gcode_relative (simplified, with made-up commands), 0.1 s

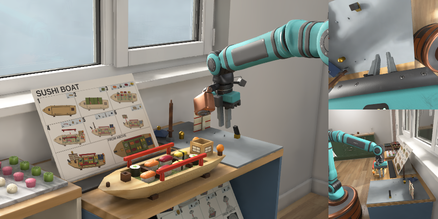R 701 -176 110, 1 -14 -99, -99 -11 0, 18. Camera -448 1062 596, 74 -62 -25, -64 -77 2

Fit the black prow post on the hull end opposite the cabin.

G91 G1 X10.2 Y-21.5 Z-0.6 A1.4 B0.5 C0.1 S17.8
